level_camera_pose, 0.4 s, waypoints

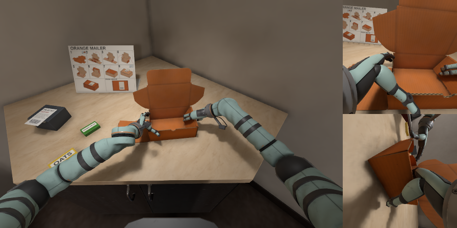R 108 507 481, -14 86 49, -99 -11 -8, 57, tips 13 5 106, 18 81 106, 4 68 105. L -77 474 417, 68 65 33, 43 2 -90, 81, tips 13 31 89, 18 -110 90, 3 -111 91. Base. Head 0 41. Camera 543, 0 70 72, 100 0 0
R527627370486586549401489492057t500500500i500500500m500500500 L481618354568565533543502410081t500500500i500500500m500500500 B500500500 E500500

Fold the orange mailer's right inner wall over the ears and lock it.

R527627371486586549401488492045t500508500i500495501m500494499 L481620355569565531543497410081i488509504
